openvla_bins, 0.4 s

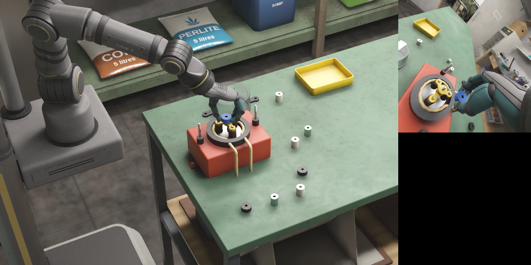R 65 -37 1610, 5 76 65, 100 -2 -5, 19, tips 13 24 104, 20 56 105, 5 56 105. Base. Camera 1173, -5 -76 -65

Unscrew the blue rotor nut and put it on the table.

123 198 118 128 133 133 14 128 128 128 128 128 128 128 128 128 128 128 128
